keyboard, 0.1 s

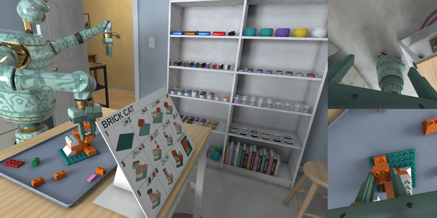R -287 371 704, -1 100 0, -73 -1 -68, 30. L -416 139 1585, -1 100 0, 42 0 -91, 110. Base. Camera 462, 1 34 94, 100 -2 0

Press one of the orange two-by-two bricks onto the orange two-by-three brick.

R> f9 e1 x10
